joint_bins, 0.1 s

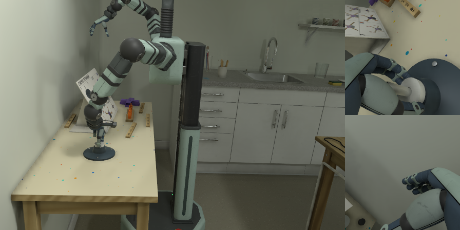R joints 170 57 50 110 80 -20 -43, 434 -319 465, 0 0 -100, 100 0 0, 81, tips 13 -10 103, 18 89 104, 3 90 105, -11 90 102. L joints 125 63 0 103 10 -36 -142, 336 351 52, -1 0 -100, -1 100 0, 35, tips 12 -11 105, 20 -59 105, 5 -59 105, -9 -36 47. Torso joints 794. Base. Camera 148 1633 620, -9 -95 -31, -99 7 7

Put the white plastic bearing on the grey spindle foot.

128 128 128 128 128 128 128 255 128 128 128 128 128 128 128 128 128 128 128 128 128 128 128 128 128 128 128 119 128 128 128 128 127 128 128 127 128 128 128 128 128 128 128 128
